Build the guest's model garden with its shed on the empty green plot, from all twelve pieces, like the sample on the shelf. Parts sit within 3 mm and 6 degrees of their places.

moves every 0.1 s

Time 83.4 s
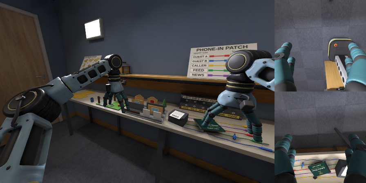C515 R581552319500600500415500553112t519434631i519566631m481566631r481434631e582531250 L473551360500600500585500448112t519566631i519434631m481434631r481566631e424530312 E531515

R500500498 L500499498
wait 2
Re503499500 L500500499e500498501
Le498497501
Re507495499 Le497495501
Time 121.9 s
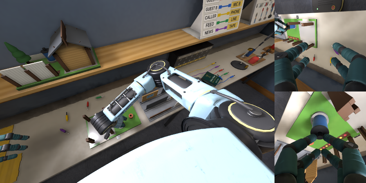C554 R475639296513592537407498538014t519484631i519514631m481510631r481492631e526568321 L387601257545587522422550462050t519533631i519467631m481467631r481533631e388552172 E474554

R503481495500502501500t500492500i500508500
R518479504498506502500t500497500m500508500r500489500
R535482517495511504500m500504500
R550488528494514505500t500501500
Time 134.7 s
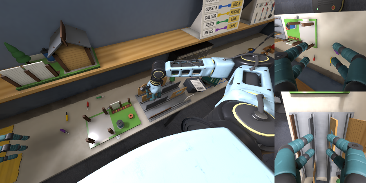C554 R528626332498600500457499590026t519478631i519521631m481521631r481479631e600554309 L387602257545587522422550462050t518533631i519467631m481467631r481533631e387553172 E474554

R566500506
R566500506
R566501507
R566502507e522495456
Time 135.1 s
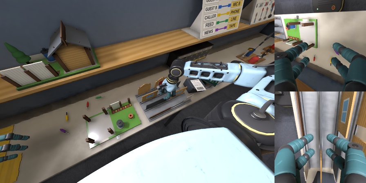C554 R551626335498600500457499590026t519478631i519521631m481521631r481479631e612551293 L386602257545587522422550462050t519533631i519467631m481467631r481533631e387553172 E474554

R566503507e518497459
R566504507e515498463
R566505506e512497467
R565507506e509497472
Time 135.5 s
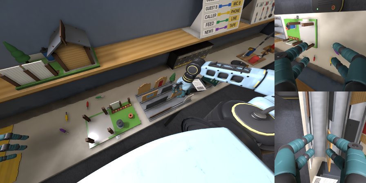C554 R573627337499600500457500590026t519478631i519521631m481521631r481479631e618549279 L386601257545587522422550462050t519533631i519467631m481467631r481533631e387553173 E474554

R564510506e506498478
R560512506e503499485
R548514505501500498500e502500492
R533515503
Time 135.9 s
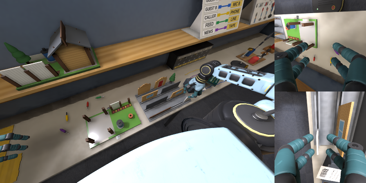C554 R594632340499600500457500590026t519478631i519521631m481521631r481479631e619549273 L386601257545587522422550462050t519533631i519467631m481467631r481533631e387553173 E474554

R518511501
R508505500500500499500
hold
hold
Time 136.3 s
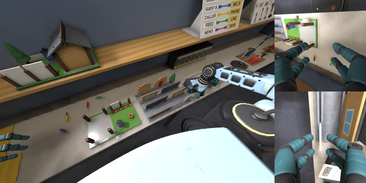C554 R599635340500600500457500590026t519478631i519521631m481521631r481479631e619549273 L386601257545587522422550462050t519533631i519467631m481467631r481533631e387553173 E474554

hold
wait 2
R498499499
hold
hold
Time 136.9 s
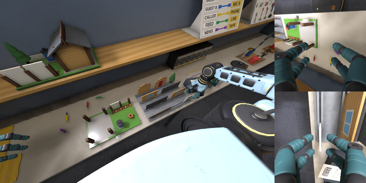C554 R598634340500600500457500590026t519478631i519521631m481521631r481479631e619549273 L386601257545587522422550462050t519533631i519467631m481467631r481533631e387553173 E474554

hold
hold
R500507499t500506500i500495500m500494500r500506500
R500514499
R501519500t500506500i500495500m500494500r500506500
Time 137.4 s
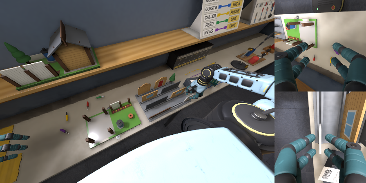C554 R598638340500600500457501590018t519484631i519517631m481516631r481484631e619549274 L386601257545587522422550462050t519533631i519467631m481467631r481533631e387553173 E474554

R501518500t500506500i500495500m500494500r500506500
R500512499t500506500i500495500m500494500r500506500
Rt500506500i500495500m500494500r500506500
Rt500506500i500495500m500494500r500506500
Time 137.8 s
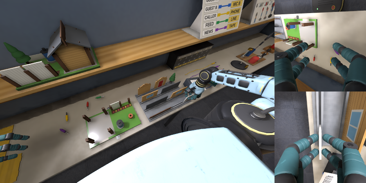C554 R598642340500600500457500590005t519490632i519512631m481510632r481490632e618550276 L386601257545587522422550462050t519533631i519467631m481467631r481533631e387553172 E474554

Rt500506500i500495500m500494500r500506500
Rt500501499i500495500m500499499r500501499
Rt500506497i500493497m500491496r500508496
Rt500515492i500480489m500477487r500521488
Rt500522487i500470480m500467478r500532479
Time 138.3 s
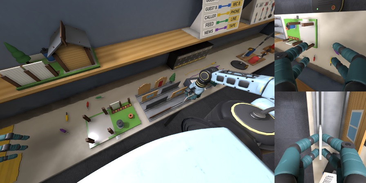C554 R598642340500600500456500590000t519493631i519509631m481508631r481492631e618550276 L386601257545587522422550462050t519533631i519467631m481467631r481533631e387553173 E474554

Rt500524485i500468477m500465475r500534476
R500498499t500523486
R500490499
R499480499
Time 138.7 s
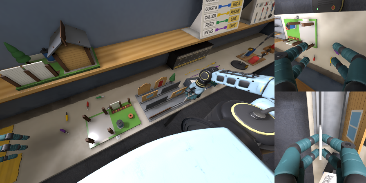C554 R598641340500600500456500590000t519494630i519508631m481508631r481493631e618550276 L386601257545587522422550462050t519533631i519467631m481467631r481533631e387553173 E474554

R492472498
R482468496
R466467493e502501494
R452468491
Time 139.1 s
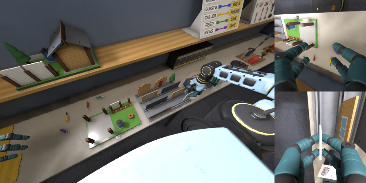C554 R593630339500600500457500590000t519494630i519508631m481508631r481493631e619549272 L386601257545587522422550462050t518533631i519467631m481467631r481533631e387553173 E474554

R443471490
R439474489500500501500
R437477489
R436478490500500501500
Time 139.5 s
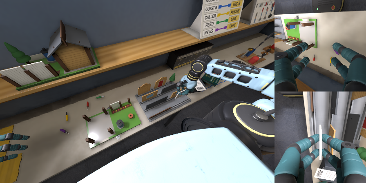C554 R572621336500600501457500590000t519494630i519508631m481508631r481493631e618549277 L386601257545587522422550462050t518533631i519467631m481467631r481533631e387553173 E474554

R436480491
R435481492
R434484493
R434486494500500501500
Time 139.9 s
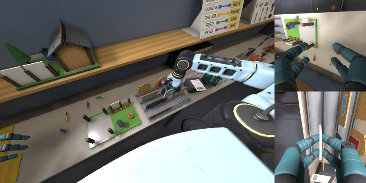C554 R549614333500600501457500590000t519494630i519508631m481508631r481493631e613550292 L386601257545587522422550462050t519533631i519467631m481467631r481533631e387553173 E474554

R434488494
R433491495501500501500e459499553
R433494496e453497551
R433498498
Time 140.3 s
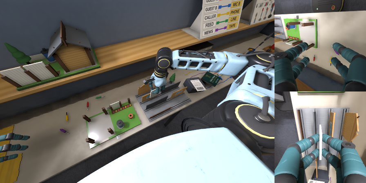C554 R526611332500600501457499590000t519494630i519508631m481508631r481493631e599551310 L386602257545587522422550462050t519533631i519467631m481467631r481533631e387553172 E474554

R433502499
R433505499
R433509499501500502500
R434513499e439505523
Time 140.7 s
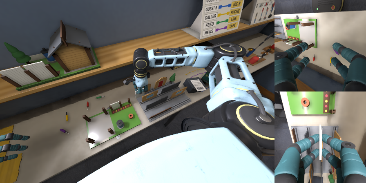C554 R502612332501600501457499590000t519494630i519508631m481508631r481493631e578551324 L387602257545587522422550462050t518533631i519467631m481467631r481533631e388553172 E474554

R437518499e437506517
R441522500
R454524500
R470523500
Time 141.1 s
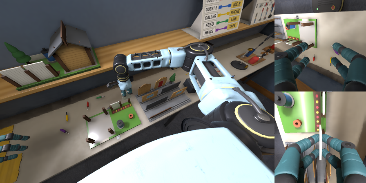C554 R481620332500600501457499590000t519494630i519508631m481508631r481493631e557554329 L387602256545587522422550462050t519533631i519467631m481467631r481533631e388553172 E474554

R486516500
R496508501
hold
R501500501501500501500
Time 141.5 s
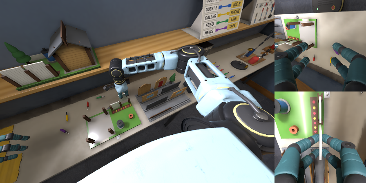C554 R477624332499600502457498590000t519494630i519508631m481508631r481493631e553557329 L387602256545587522422550462050t518533631i519467631m481467631r481533631e388553172 E474554

Rt500522488i500468477r500533477
hold
hold
hold
R502499500
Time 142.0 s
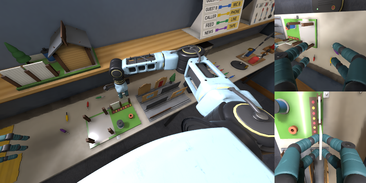C554 R477624332499600503457497590000t519494631i519508631m481508631r481493631e554556329 L387602256545587522422550462050t519533631i519467631m481467631r481533631e388553172 E474554

R503499500
hold
hold
hold
R501502500499499500500
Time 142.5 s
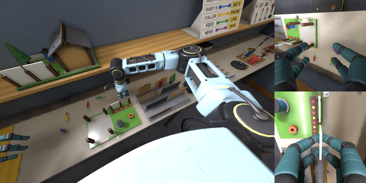C554 R478624332499600502457497590000t519494631i519508631m481508631r481493631e554556329 L387602256545587522422550462050t519533631i519467631m481467631r481533631e388553172 E474554

R501505500499498500500
R501506500499498501500
R502506500
R502506500
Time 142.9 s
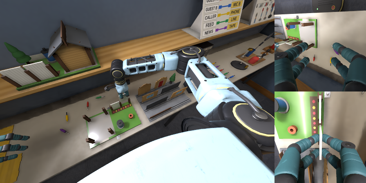C554 R478626332498600501455498589000t519494631i519508631m481508631r481493631e554557329 L387602256545587522422550462050t519533631i519467631m481467631r481533631e388553172 E474554

R502506499
R501504499
hold
hold
hold
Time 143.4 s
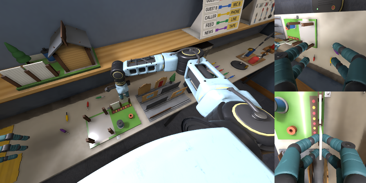C554 R478627332498600501455498589000t519494631i519508631m481508631r481493631e554558329 L387602256545587522422550462050t519533631i519467631m481467631r481533631e388553172 E474554

R501509499
R501519500
R501529500
R502532499
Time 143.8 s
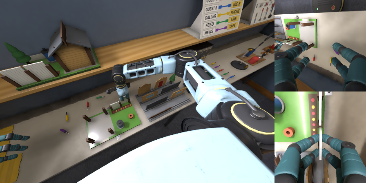C554 R478634332499600501455498589000t519494631i519508631m481508631r481493631e553561328 L387602256545587522422550462050t519533631i519467631m481467631r481533631e388553172 E474554

R502528499500500500500
R502520499
hold
R501504499
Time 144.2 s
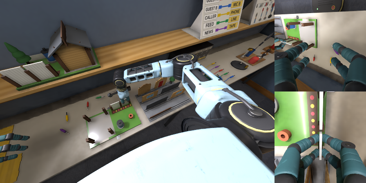C554 R478641332499600501455499589000t519494631i519508631m481508631r481493631e552565328 L387602256545587522422550462050t519533631i519467631m481467631r481533631e388553172 E474554

hold
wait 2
Rt500511495i500482490m500481490r500518491
R501499500t500501500i500501500m500501500r500501500
Rt500498500i500502500m500502500r500498500
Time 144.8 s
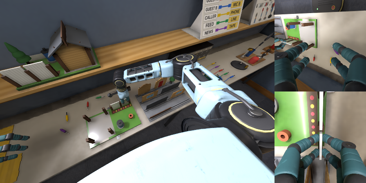C554 R478641332499600501455498589001t519493631i519510631m481509632r481492631e552565328 L387602256545587522422550462050t519533631i519467631m481467631r481533631e388553172 E474554

R501497500t500496500i500503500m500504500r500496500
R502489500t500489499i500509499m500509499r500490499e500491502
R504479500t500486499i500513499m500512499r500487499e504486503
R516472506501500501500t500490500i500508500m500509500r500490500e519485502
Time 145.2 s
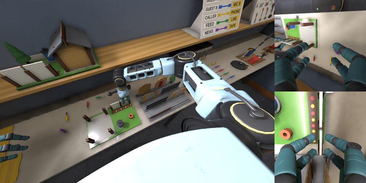C554 R478636332498600501455498589023t519481630i519520630m481519631r481482631e553562328 L387602256545587522422550462050t519533631i519467631m481467631r481533631e388553172 E474554

R529469513502500501500m500504500r500495500e533485500
R542469520503501501500e544484497
R549471524503501501500e546483494
R551474529503501501500t500501500
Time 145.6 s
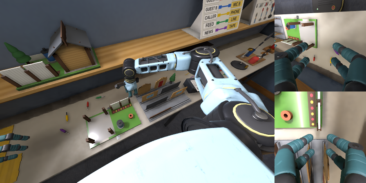C554 R492626340496600505456494590027t519478631i519521631m481521631r481479631e566557327 L387602256545587522422550462050t519533631i519467631m481467631r481533631e388553172 E474554

R552479532
R552485535502501500500
R550491534
R540498528502500500500
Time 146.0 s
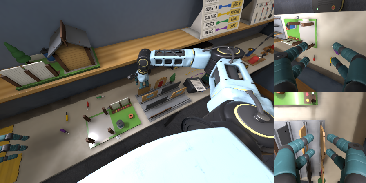C554 R509621352496600507457492590026t519479631i519521631m481521631r481479631e581553322 L387602256545587522422550462050t519533631i519467631m481467631r481533631e387553172 E474554

R528504520
R515505511
hold
hold
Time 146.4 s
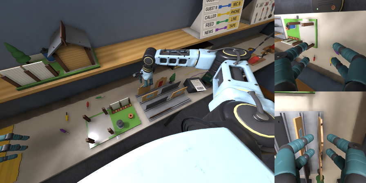C554 R514622356496600508456491589026t519479631i519521631m481521631r481479631e586554320 L387602256545587522422550462050t519533631i519467631m481467631r481533631e387553172 E474554

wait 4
R500500499
hold
hold
hold
R500506499t500504500i500496500m500495500r500504500
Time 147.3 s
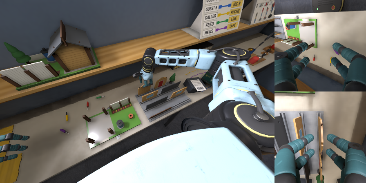C554 R514622355496600508456491590026t519479631i519521631m481521631r481479631e586554320 L387602256545587522422550462050t519533631i519467631m481467631r481533631e387553172 E474554

R500512500
R500518501t500504500i500496500m500495500r500504500
R500520502t500504500i500496500m500495500r500504500
R501519501t500504500i500496500m500495500r500504500
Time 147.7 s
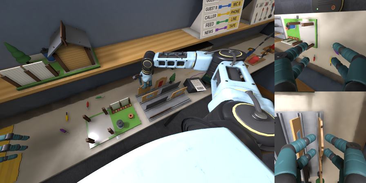C554 R514628356496600508456491590017t519484631i519517631m481515631r481483631e584556321 L387602256545587522422550462050t519533631i519467631m481467631r481533631e387553172 E474554

R501516500t500504500i500496500m500495500r500504500e496501502
R501510500t500504500i500496500m500495500r500504500e496500502
Rt500504500i500496500m500495500r500504500
Rt500504500i500496500m500495500r500504500
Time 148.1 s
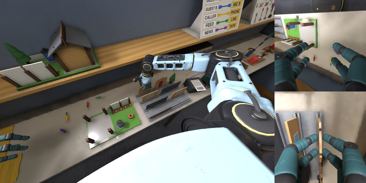C554 R514632356496600508456491590007t519489631i519512631m481510631r481488631e583556321 L387602256545587522422550462050t518533631i519467631m481467631r481533631e387553172 E474554

Rt500504500i500496500m500495500r500504500
Rt500499500i500496500m500500499r500504500
Ri500496500m500500499r500499500
Rt500506498i500494497m500490496r500507497
R501498499t500515493i500481489m500477488r500520489
